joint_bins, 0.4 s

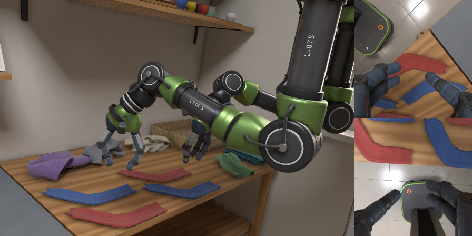R joints -40 -9 115 24 -71 125, 368 55 208, 21 0 -98, 0 -100 0, 37, tips 0 -27 146, 12 27 147, -12 27 147. L joints 0 -8 114 -22 -73 -146, 465 259 209, 0 0 -100, 83 56 0, 37, tips 0 27 145, 12 -26 147, -12 -26 147. Torso joints 807. Base. Camera -58 848 533, 52 -82 -23, -82 -55 13

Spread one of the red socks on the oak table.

128 127 130 128 128 128 75 128 128 128 128 128 128 128 128 128 127 127 130 127 128 129 74 128 128 128 128 128 128 128 128 128 128 187 173 106
